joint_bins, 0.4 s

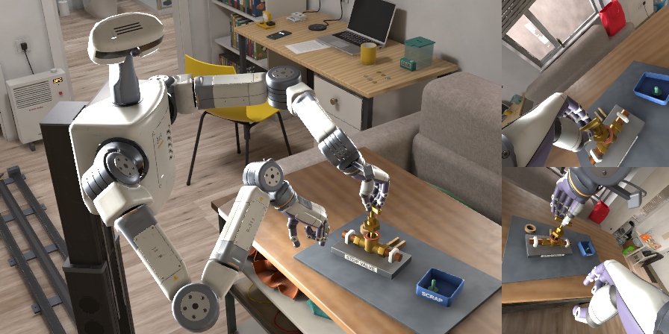R joints 43 33 -37 126 35 -103 43, 502 -138 181, 0 0 -100, 99 16 0, 28, tips 15 17 124, 15 76 126, 6 43 74, -10 40 66, -22 39 59. L joints 93 11 -98 76 58 -91 102, 655 40 174, 0 0 -100, -81 -59 0, 7, tips 15 -35 124, 21 -56 125, 4 -57 125, -13 -57 121, -28 -53 109. Torso joints 790. Base. Camera 584 -1467 1148, -14 86 -49, 99 13 -4

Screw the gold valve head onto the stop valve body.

128 128 128 128 128 128 128 73 128 128 128 128 128 128 128 128 128 128 128 128 128 128 128 125 127 127 127 125 130 129 0 128 128 128 128 128 128 128 128 128 128 128 128 128 128 128 128 128 128 128
